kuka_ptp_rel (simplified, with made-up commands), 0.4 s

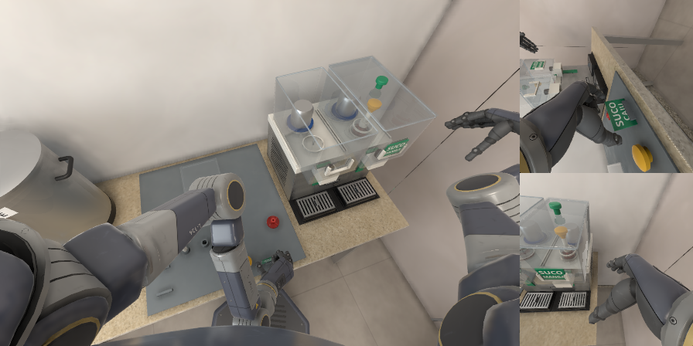R joints 38 68 33 36 17 -99 -43, 561 -497 356, -4 50 -87, 100 8 0, 96, tips 15 -12 123, 21 106 124, 4 106 125, -13 107 122, -28 104 102. L joints -27 49 -144 83 0 -92 88, 262 -22 59, 66 30 -69, -42 91 0, 59, tips 15 4 124, 15 -97 125, 7 -43 74, -10 -40 66, -21 -39 60. Torso joints 759. Base. Head 6 57. Camera 103 4 821, 54 5 -84, 10 -100 0

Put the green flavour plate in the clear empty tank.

L: PTP_REL {A1 -0.21, A2 -0.75, A3 -0.01, A4 -1.38, A5 -0.28, A6 0.67, A7 0.20}
L: GRIP(57.2)
L: SET_thumb({thumb_x 0.0, thumb_y -2.5, thumb_z 0.0})
L: SET_index({index_x 0.0, index_y 2.1, index_z 0.0})
